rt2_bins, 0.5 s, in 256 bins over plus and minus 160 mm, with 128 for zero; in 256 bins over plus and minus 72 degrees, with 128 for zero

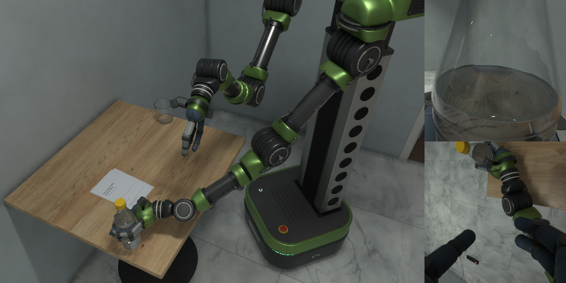R 610 247 329, 39 33 -86, -47 -73 -49, 45, tips 0 -32 146, 12 30 147, -12 30 147. L 885 291 99, 95 33 0, 33 -95 0, 0, tips 0 0 138, 12 -3 133, -12 -3 134. Camera 764 980 1031, -22 -71 -67, -95 32 -3

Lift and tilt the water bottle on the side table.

0 138 137 105 128 128 128 162 128 128 128 128 128 128 128 128 128 102 137 166 131 124 129 255 128 128 128 128 128 128 128 128 128
